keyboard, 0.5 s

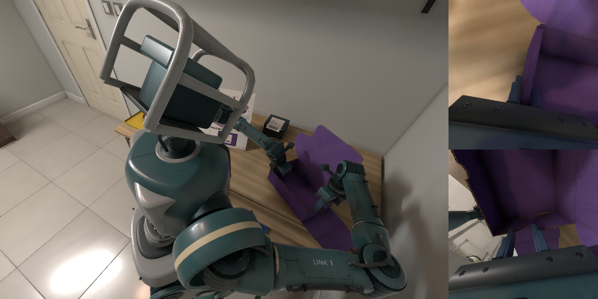R 393 696 393, -9 100 -3, 90 10 42, 34. L 302 755 611, 39 89 21, 44 2 -90, 10. Base. Camera 776, 2 71 71, 100 -3 0

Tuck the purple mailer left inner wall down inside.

L> f4 w1 z15
